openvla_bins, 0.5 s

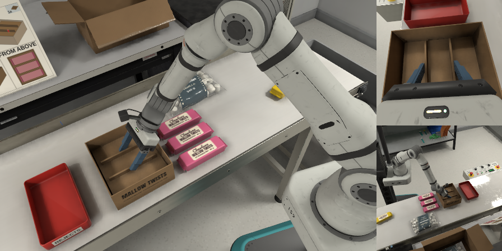R -185 98 888, -50 78 37, -53 -62 58, 73. Base. Camera 784, -5 -66 -75

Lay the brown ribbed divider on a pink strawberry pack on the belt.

141 85 91 128 128 128 161 128 128 128
